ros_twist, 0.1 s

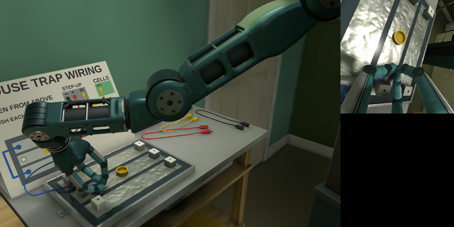R 332 373 43, -17 -54 -82, -95 -13 29, 0, tips 0 -11 149, 1 0 147, -11 6 150. Camera -305 535 510, 80 -46 -40, -50 -87 0

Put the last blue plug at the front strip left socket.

twist: {linear: {x: 0.000, y: -0.047, z: 0.015}, angular: {x: 0.00, y: 0.00, z: 0.10}}
gripper: {position: 0.017}
thumb: {thumb_x: 0.000, thumb_y: -0.014, thumb_z: 0.019}
index: {index_x: 0.000, index_y: 0.000, index_z: 0.000}
middle: {middle_x: -0.008, middle_y: 0.010, middle_z: 0.017}
